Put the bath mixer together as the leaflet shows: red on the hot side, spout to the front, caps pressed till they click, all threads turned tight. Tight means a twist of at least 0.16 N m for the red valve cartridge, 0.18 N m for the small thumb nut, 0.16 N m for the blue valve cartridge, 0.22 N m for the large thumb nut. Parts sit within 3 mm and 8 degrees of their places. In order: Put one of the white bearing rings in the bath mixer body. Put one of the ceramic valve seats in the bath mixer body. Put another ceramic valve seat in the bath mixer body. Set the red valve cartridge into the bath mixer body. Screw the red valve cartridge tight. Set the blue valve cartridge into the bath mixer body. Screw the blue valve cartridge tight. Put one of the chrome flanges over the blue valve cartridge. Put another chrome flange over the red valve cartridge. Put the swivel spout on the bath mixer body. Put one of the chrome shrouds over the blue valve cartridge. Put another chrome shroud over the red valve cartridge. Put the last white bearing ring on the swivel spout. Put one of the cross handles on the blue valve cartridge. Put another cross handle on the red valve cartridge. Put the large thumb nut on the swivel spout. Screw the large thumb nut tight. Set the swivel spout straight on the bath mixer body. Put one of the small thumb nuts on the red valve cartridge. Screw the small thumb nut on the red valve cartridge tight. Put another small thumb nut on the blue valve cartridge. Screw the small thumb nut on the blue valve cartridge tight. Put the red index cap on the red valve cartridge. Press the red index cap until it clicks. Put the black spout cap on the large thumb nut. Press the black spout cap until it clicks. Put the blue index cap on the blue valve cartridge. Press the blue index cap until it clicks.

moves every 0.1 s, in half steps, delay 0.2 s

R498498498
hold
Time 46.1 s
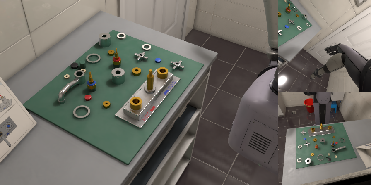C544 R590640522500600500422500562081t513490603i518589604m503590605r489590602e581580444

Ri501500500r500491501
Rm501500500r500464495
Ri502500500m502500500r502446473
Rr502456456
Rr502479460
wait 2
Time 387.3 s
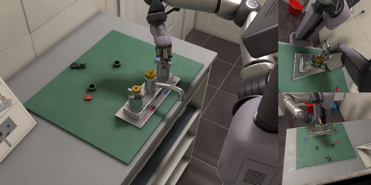C544 R524671465500600501498501400018t511524604i520555605m506554605r492534551e590638475

R502498498500628502500t504518494i499491497m499491497r500500498
R502498498500628502500r500501498
R500498498500628502500t504518494
R500498498500628500500r500501499
R500498498500630500500e534558485
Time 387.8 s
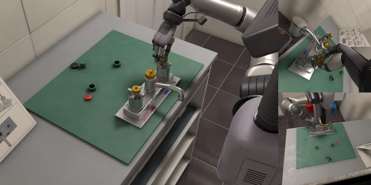C544 R524672465500600500423501437018t511524604i520555605m505554605r492535548e607657474

R503498497500630500500
R503498497502630502500t505518494r500501499
R501498496502628500500
R501498496502628500500
R501498496502628500500
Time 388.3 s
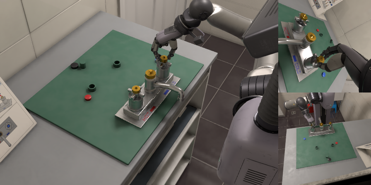C544 R524672465501600499407501536017t511524604i520555605m505554605r492536547e611663472

R501498496502630500500
R501498496502630500500
R499498496502630498500
R499498496502628498500
R497500495502628498500e411380478
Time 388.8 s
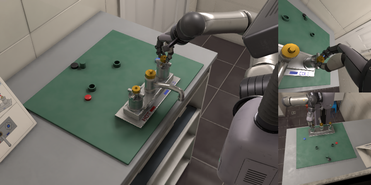C544 R525672465500600499476501597017t512525604i520555605m505553605r492536547e599644475

R497498495502620498500e423378462
R498498498502608498500e435384450
R498498498502574498500
hold
Rt504514496m500493497
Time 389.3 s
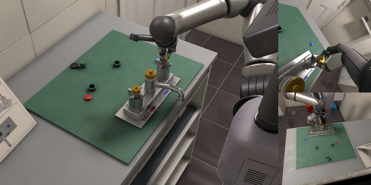C544 R524672464500600500550500586017t512525604i520556605m505553605r492536547e584621468

Rt504516495i498490497m500492496
Rt504512497i498493498m500494498
Rt502509498i499495499m500496499
Rt501503500i500498500m500499500e503490495
R498498498500496500500t499500500i501501500m500501500
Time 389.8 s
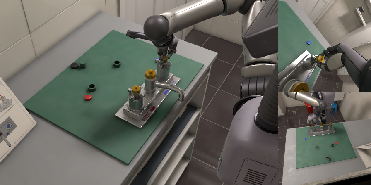C544 R525672464500600500552500585018t513524604i520556605m505553605r492536547e583620467

R500498498500486500500t500498500i500502500m500502500e512484491
R500498500500472500500t500497500i500503500m500503500
R500500500500438500500t500496500i500504500m500504500
R500500500500406500500t500494500i500505500m500508500r500499504e569562530
R500500498500380500500r500498505e584614546
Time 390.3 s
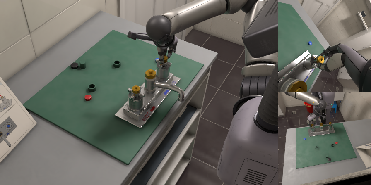C544 R524672464500600500538500593025t512520605i520559605m505557605r492536547e586619466

R498498498500372500500r500498506e581660551
R498498500500370500500m501501500r500499505
R500498502502372500500
R502498502502372500500r500500502
R500498500502372500500e555608486
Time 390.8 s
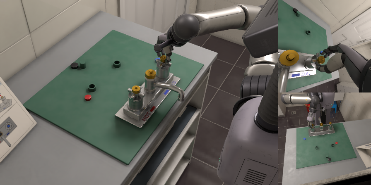C544 R524672465500600499441501581035t512516605i520563605m505563605r492534554e603648474

R500500500502372500500r500500501
R498500502502372500500
R498498500502370502500
R496498499500370502500
R498498500500370500500
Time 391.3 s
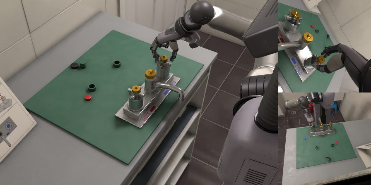C544 R524672465501600500400501507035t512516605i520563605m506563605r492534556e611664472

R496498499500370500500
R497498497500370500500
R497498497500370502500
R499500496500372502500
R499498496500372502500
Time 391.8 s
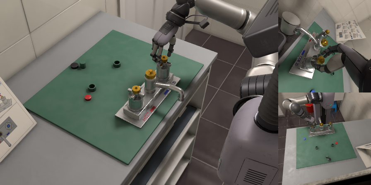C544 R524672465501600500438501422035t512516605i520563605m506563605r492534556e604652474

R499498496500372500500
R499498496500372500500
R499500496500378500500
R499498496500392500500
R498498498500428500500
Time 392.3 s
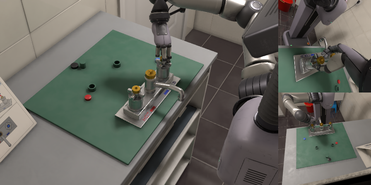C544 R524672464500600500536500407035t512516605i520563605m506563605r492534556e586635474

R498498498500464500500
hold
hold
hold
Rt500505500i499496500m500496500
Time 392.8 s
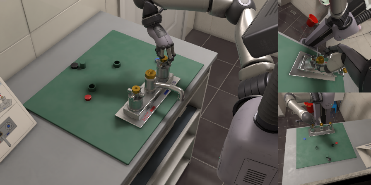C544 R524672464500600500557500418035t512516605i520563605m506563605r492534556e580632473

R502498498500502500500t500508500i500492500m500492500
R502498498500504500500t501506499i499497500m500497499r500500499
Rt500502500i500498500m500497500r499500500
R500500498500504500500t500501500i500499500r499500500
Rt501509498i500495499m500495499r500500499
R500498498500504500500t502516495i499492498m499492497r501500497
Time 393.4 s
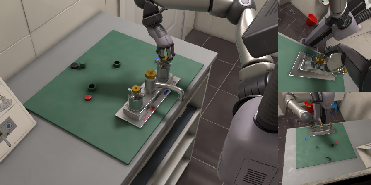C544 R524672464500600500555500417024t512521604i520558605m506557605r491534555e580633473

R500498498500506500500t502516495i499493498
R501498496500514500500i499493498
R501498496502528500500t502516496i499492498m500493498r500500498
R500498498502562500500t502516495r500500498
R500498498502594500500t503518495i499491498r500500498
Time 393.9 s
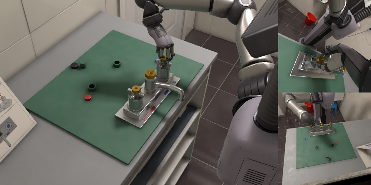C544 R524672465500600500548500412019t512524604i520555605m505554604r492534552e582633473

R502498498500618502500t503518494m500493497r500500498
R502498500500626502500r500500498
R502498498498628502500r500500498
R500498498498628500500
R500498498498628500500
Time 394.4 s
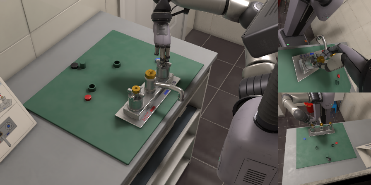C544 R524672465500600501479501402018t511524604i520555605m505554605r492534549e599644475

R500498498500628500500i498491497r500501499e554594488
R500498498502628500500
R502498498502630500500
R502496498502630500500
R502498498500630502500t505518494r499501499
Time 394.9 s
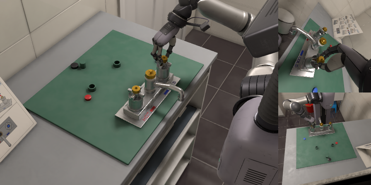C544 R524672465501600500405501470018t511524604i520555605m505554604r492535548e610662472

R502498498502628500500
R502498498502628500500
R501496496502630500500
R501498496502630500500
R501498496502630500500
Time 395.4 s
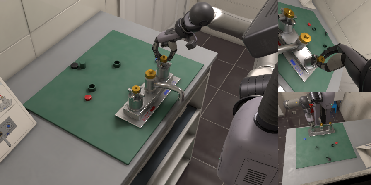C544 R525672465500600499421501561018t512524604i520556605m505555605r491536547e609658473

R501498496502628498500
R499498496502628498500e408382491
R499498496503628497500e411374476
R499496496503622497500e421372459
R500496498502608498500e436384448
